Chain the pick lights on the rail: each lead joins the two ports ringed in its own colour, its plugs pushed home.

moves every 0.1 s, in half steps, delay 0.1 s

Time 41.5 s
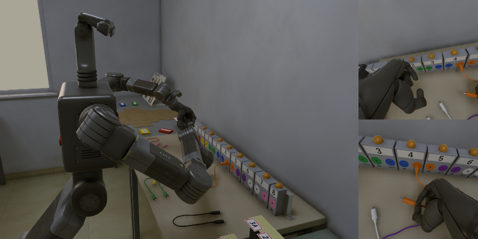C518 R526648540482588544598520501000t517537606i519552608m507545563r490543556l478542551e511613440 L512614580520595475423500437012t518472607i517434607m506457574r490460566l478461560e414563615

R531498488500572512500i502492496
R531502488503572511500i501493496e482504550
R529504490504572509500t501505498i500495497e482502550
R529506490505572508500t501504498i499496498l501500501e479500550
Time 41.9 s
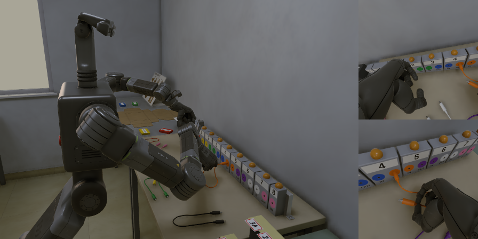C518 R533648538498587549585528455000t517537606i521552608m507545563r490543556l478542551e506615449 L512614580520595475423500437012t518472607i517434607m506457574r490460566l478461560e414563615

R527508490507572509500m500500501r500500501e486492550
R526512492507568509500m500500502e500478542
R522514494506562506500r500500501l500500501e510468538
R520516498505548503500e508470530
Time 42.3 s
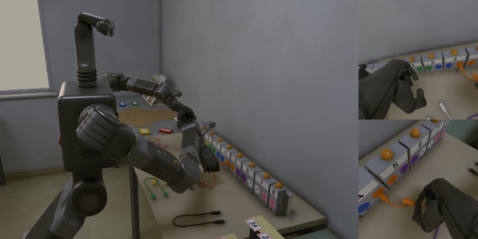C518 R539650537516586549553534422000t517536606i519552608m507545564r490543557l478542552e504614457 L512614580520595475423500437012t518472607i517434607m506457574r490460566l478461560e414563615

R517516499503534502500e503478523
R513512498503518502500e501490514
Re500496507
hold
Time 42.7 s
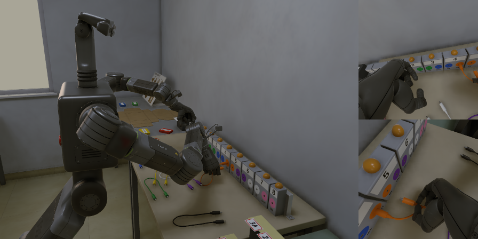C518 R543654537527585545531537412000t517536606i519552608m507545565r490543557l478542552e505610462 L512614580520595475423500437012t518472607i517434607m506457574r490460566l478461560e414563615

R499498497 L499496497
hold
hold
R501498498
R510496499498506503500e507482511
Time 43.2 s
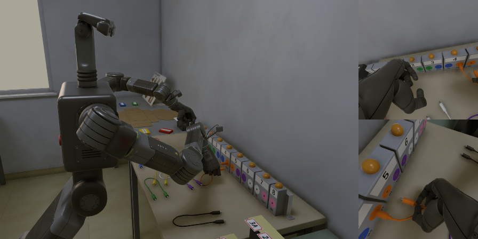C518 R543654537527585546531538413000t517536606i519552608m507545565r490543557l478542552e505609462 L512614580520595475423500437012t518472607i517434607m506457574r490460566l478461560e414563615

R522492502497508505500e513466522
R531492507499508506500e516458524
R533494508e514460520
R526496506e510468515
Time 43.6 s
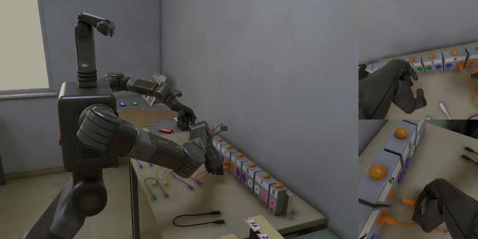C518 R548654538526586543526537411000t517536606i519552608m507545565r490543557l478542552e507605465 L512614580520595475423500437012t518472607i517434607m506457574r490460566l478461560e414563615

R519496504e507476511
R512498503e504482509
R511498502e504484509
R512496503e504482509
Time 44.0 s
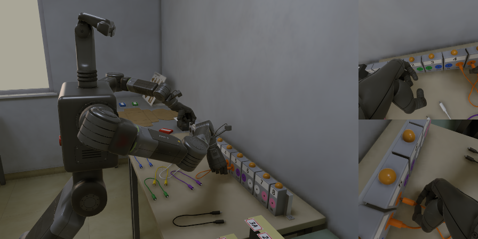C518 R552653539526586543525537411000t517536606i519552608m507545565r490543557l478542552e509599467 L512614580520595475423500437012t518472607i517434607m506457574r490460566l478461560e414563616

R513496501e503484511
R519496500t501505498e503482511
R522496499t501506498i501495497e501482510
R524498498t502507497i501494496m500500499r500500499l501500499e503482511
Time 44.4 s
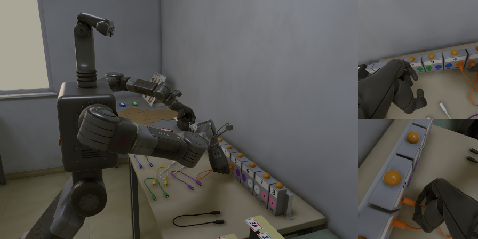C518 R554653540526586544526537411000t516536606i519553609m507545565r490543557l478542552e510596468 L511614580520595475423500437012t518472607i517434607m506457574r490460566l478461560e414563615

R524496498i501493496e503482511
R522496499t503508496i502492495m500500498l500500499
Rt503509496i502491495
hold
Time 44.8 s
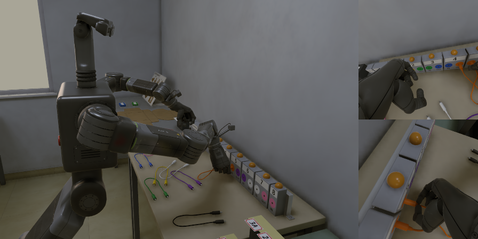C518 R555653540525587543525537411000t516536607i520553608m507545563r490543556l478542551e510594469 L511614580520595475423500437012t518472607i517434607m506457574r490460566l478461560e414563615

hold
hold
R508496498t502507496i501493496m500500501
R502498497t502501498i500501498m500499505r500499504l501498502
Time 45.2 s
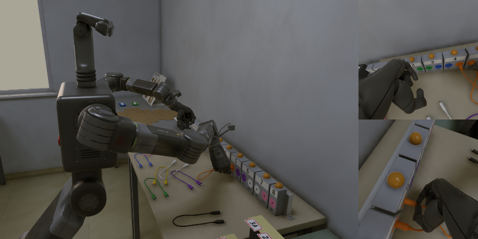C518 R555653540525586544525538411000t516537607i519553608m507545563r490543556l478542551e510594469 L511614580520595475423500437012t518472607i517434607m506457574r490460566l478461560e414563615

R500498496t502494500i499510499m500498506l500499504
R500498496t501491501i498513500m500499507r500498507l500499505
R497494493t501491501i498512501l500499504
R491488492t501493501i499505501m500501505r500499505l500500502
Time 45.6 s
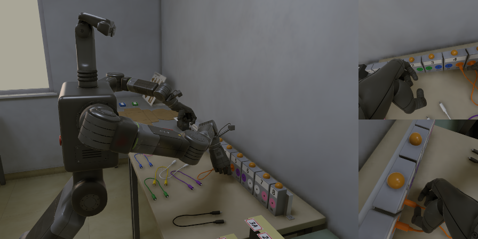C518 R555653540526586544525537411008t516530606i518564608m507543570r490540563l478540556e510594469 L512614580520595475422500437012t518472607i517434607m506457574r490460566l478461560e414563616

R477478491t501498500i500501500r500500502l501500502e513490487
R463470492500496500500t500501500r500500502e519482481
R449464492498482499500l500500502e522484471
R436466494497464498500l500500501
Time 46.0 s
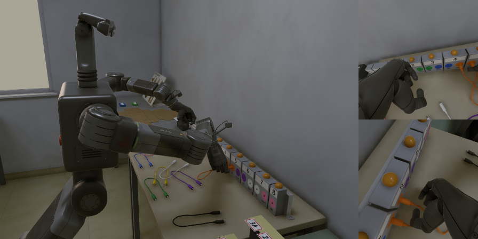C518 R551649539525586544527537411013t517527607i517566608m507544574r490540566l479540558e513593466 L512614580520595475422500437012t518472607i517434607m506457574r490460566l478461560e414563616

R428470499494446494500
R426474502494436494500l501499501
R427480505494430494500
R429484506495428492500
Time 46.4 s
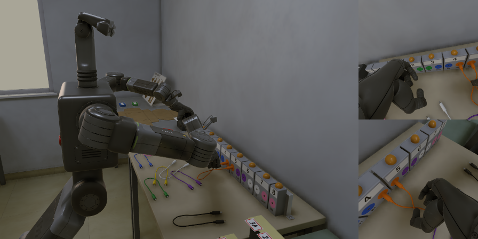C518 R536644539512587548558533426012t517528607i517566608m507544574r490540567l479539560e517592458 L512614580520595475423500437012t518472607i517434607m506457574r490460566l478461560e414563615

R429488509495428492500
R429490509498428492500
R430492512498428492500e513486478
R433494511500430493500e512484479
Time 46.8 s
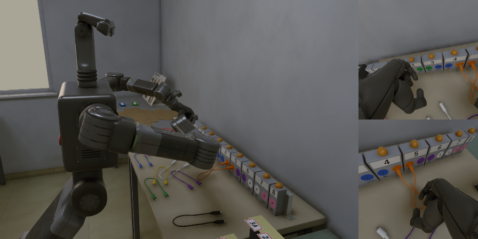C518 R522642541494588546588527461012t517528607i517566608m507544574r490540567l479539560e519591452 L512614580520595475423500437012t518472607i517434607m506457574r490460566l478461560e414563615

R437494511500436493500e509486485
R446496508501444494500e507490485
R459498506502456497500e504492489
R472498504502468497500
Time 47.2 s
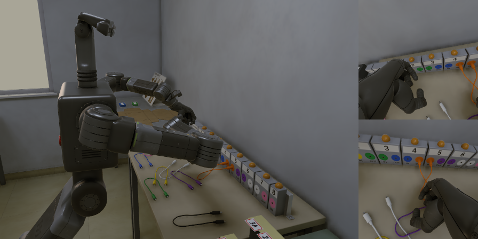C518 R510642543480589540597522500012t517528607i517566608m507544574r490540567l479539560e521588449 L512614580520595475423500437012t518472607i517434607m506457574r490460566l478461560e414563615

R485498502501484498500
hold
hold
hold
hold
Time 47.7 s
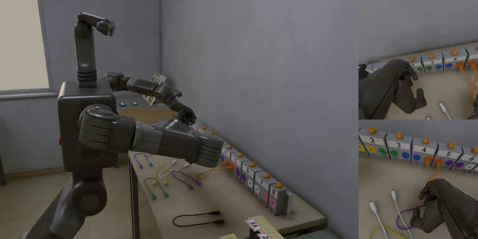C518 R507642544476589539597521510012t517528607i517566608m507544574r490540567l479539560e522587448 L512614580520595475423500437012t518472607i517434607m506457574r490460566l478461560e414563615

B500504500
B500512500
B500521500
B500530500
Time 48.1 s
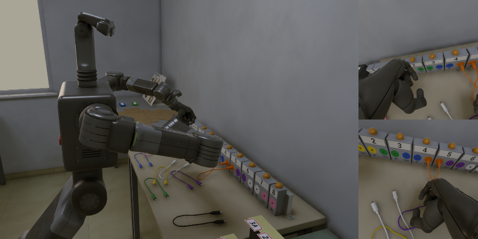C518 R507642546476589539597522510012t517528607i517566608m507544574r490540567l479539560e521587450 L511614582520595475422500437012t518472607i517434607m506457574r490460566l478461560e413563617

B500537499
B500544499
B501550499
B501554499
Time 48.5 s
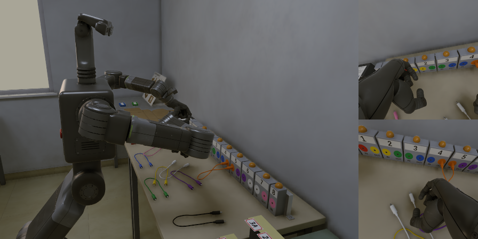C518 R501642562476589539597521510012t517528607i517566608m507544574r490540567l479539560e516588464 L505614598520595475422500437012t518472607i517434607m506457574r490460566l478461560e408563632

B501557499
B500560499
B500561499
B500561499
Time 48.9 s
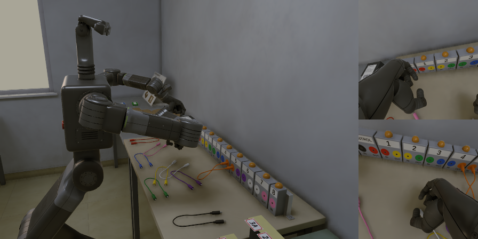C518 R493642585476589539597522510012t517528607i517566608m507544574r490540567l479539560e508587487 L498614622520595475422500437012t518472607i517434607m506457574r490460566l478461560e401563654

B501559500
B501556500
B500552499
B500547499
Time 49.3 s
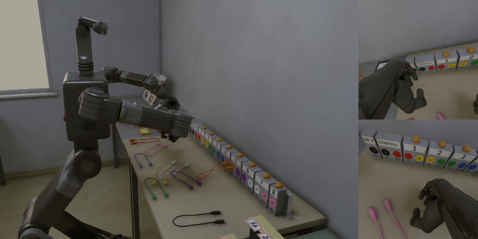C518 R485642609477589539597521510012t517528607i517566608m507544574r490540567l479539560e500587510 L490614645520595475422500437012t518472607i517434607m506457574r490460566l478461560e393563678

B500540499
B500533500
B500526500
B500517500
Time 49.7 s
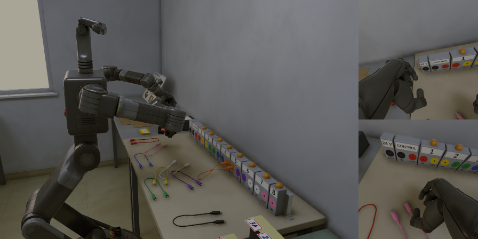C518 R480642624477589539597521509012t517528607i517566608m507544574r490540567l479539560e494587527 L485614661520595475422500437012t518472607i517434607m506457574r490460566l478461560e388563695

B500508499
hold
hold
hold
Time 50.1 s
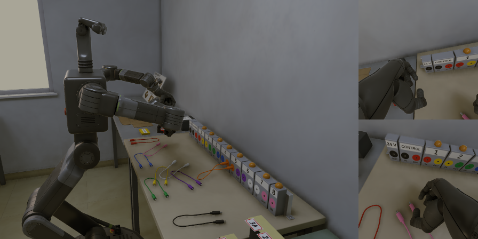C518 R479642627477589539597521509012t517528607i517566608m507544574r490540567l479539560e493587531 L484614663520595475422500438012t518472607i517434607m506457574r490460566l478461560e387563700

hold
R496498502500498500500
hold
hold
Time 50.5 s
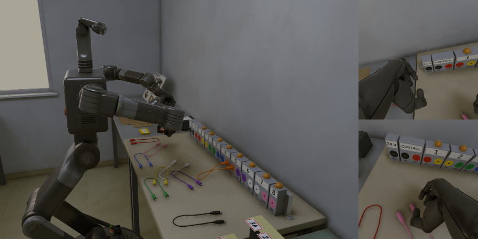C518 R479642627476589539597522510012t517528607i517566608m507544574r490540567l479539560e492587531 L484614663520595475422500437012t518472607i517434607m506457574r490460566l478461560e386563699

hold
R491498499501490498500
R479498504501478498500 L498498499
R465500507502464497500
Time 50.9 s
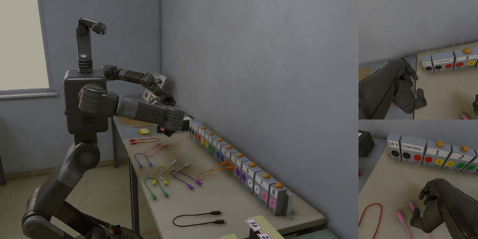C518 R478642627475589538597521514012t517528607i517566608m507544574r490540567l479539560e493587531 L484614663520595475422500438012t518472607i517434607m506457574r490460566l478461560e386563700

R455500508503454495500
R449502511506444494500e504488498
R443502513506436494500
R442504514508434495500
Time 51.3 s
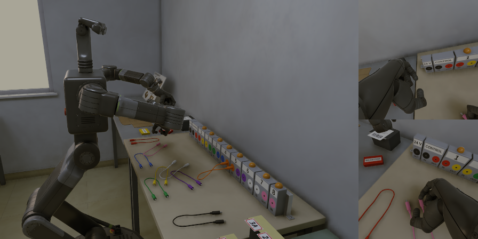C518 R469642629467589531588517545012t517528607i517566608m507544574r490540567l479539560e493587530 L484614663520595475422500438012t518472607i517434607m506457574r490460566l478461560e386563700

R442504514508434495500
R442506514508434498500e502484513
R442508514508432498500e501476522
R445510514508432498500e499472529
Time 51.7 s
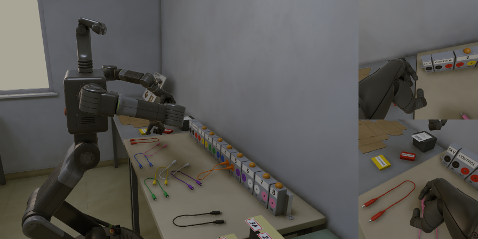C518 R458644632458589518560513579012t517528607i517566608m507544574r490540567l479539560e494584531 L484614663520595475422500438012t518472607i517434607m506457574r490460566l478461560e386563700

R447510515508432498500e495472539
R450512514510436499500e491480542
R452514513509436501500e486498543
R455516513509436501500
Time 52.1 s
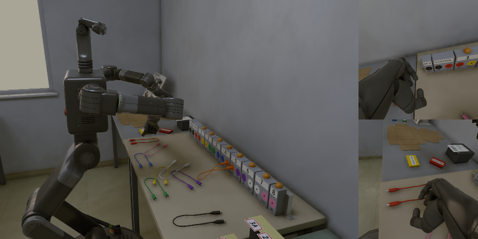C518 R447647634454589503520507598012t517528607i517566608m507544574r490540567l479539560e493579538 L484614663520595475422500438012t518472607i517434607m506457574r490460566l478461560e386563700

R458518512508436502500
R462522510510440503500e462586528
R465520507510444503500e456592527
R475524503506460501500e458576524
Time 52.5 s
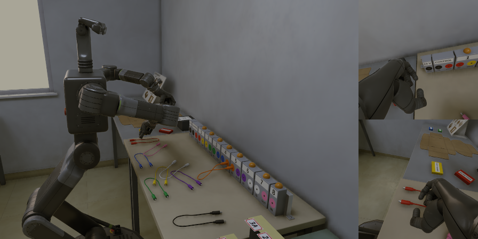C518 R440651636455588489480502598012t517528607i517566608m507544574r490540567l479539560e488588544 L484614663520595475422500438012t518472607i517434607m506457574r490460566l478461560e386563700

R482526503503474502500e464554521
R491520499502488501500e478528513
Re490512505
hold
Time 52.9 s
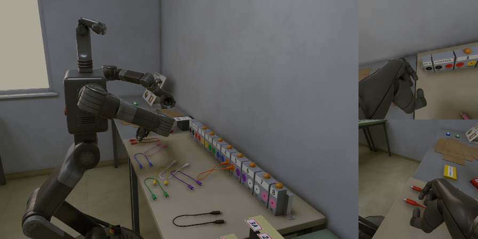C518 R437655637456588483464500593012t517528607i517566608m507544574r490540567l479539560e481600547 L484614663520595475422500438012t518472607i517434607m506457574r490460566l478461560e386563700

hold
hold
R494512506501502498500t500504500i500496500e489516507
R488526512499504497500t500502499i500497499r500500499l500500499e477532512
R486536512t500501500i500498500l500501500
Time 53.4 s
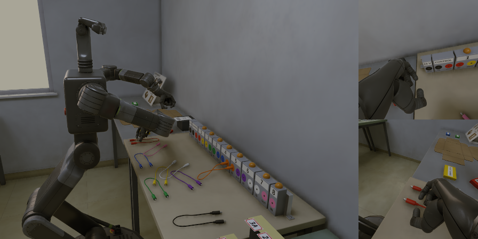C518 R437656637456588484465500594011t517529607i517565608m507544574r490540567l479539560e480601547 L484614663520595475422500438012t518472607i517434607m506457574r490460566l478461560e386563700

R489534510500504500500t500500499i500498499
R495526504t501503498i501496498m500500498r500501498l500500499
R497518501t500499500i500499500m499500500r499500500l500499500
R501508498t500502500i500498500r499500500l500500499
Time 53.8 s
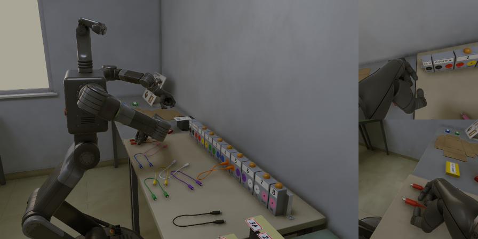C518 R435663640456588484467500594007t517531605i518562607m507544573r490540565l479539559e476607549 L484614663520595475422500438012t518472607i517434607m506457574r490460566l478461560e386563700

Rt500500501i500501501r500500501l500500501
R499502497t500502500i500499500l500501500
Rt500504499i501496499m500500497r500501498l500500498
Rt500505499r500500497l501500497
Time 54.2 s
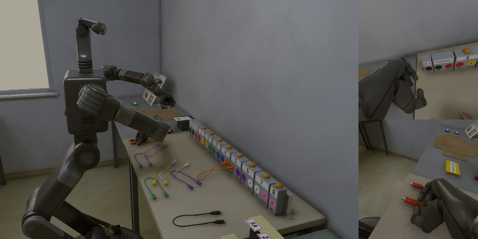C518 R435664640456588485467500594005t518533605i518561607m506544573r490540566l479539559e476607549 L484614663520595475422500438012t518472607i517434607m506457574r490460566l478461560e386563700

Rt500506498i501494498m501500497r500500497l501500497
Rt500505498i501495498m501500497r500500497l501501498
Rt500504499i500495499m500500497r500500497l501500498
Rt500501500i500498500m500500497r500500497l500500498
